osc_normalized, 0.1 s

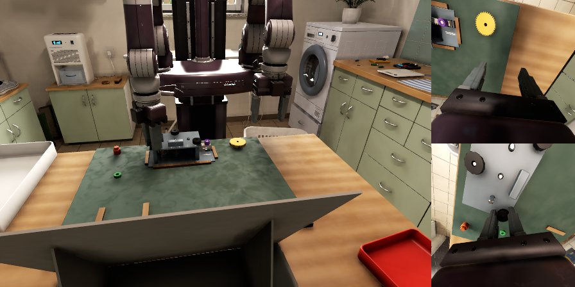R 371 -199 85, 0 0 -100, 82 57 0, 24. L 381 133 147, 0 -2 -100, 1 100 -2, 70. Base. Camera 1026 -135 444, -86 15 -49, 17 99 1

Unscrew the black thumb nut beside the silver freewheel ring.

[0.000, 0.000, 0.000, 0.000, 0.000, 0.334, 0.61, 0.000, 0.000, 0.000, 0.000, 0.000, 0.000, -0.49, 0.000, 0.000, 0.000]
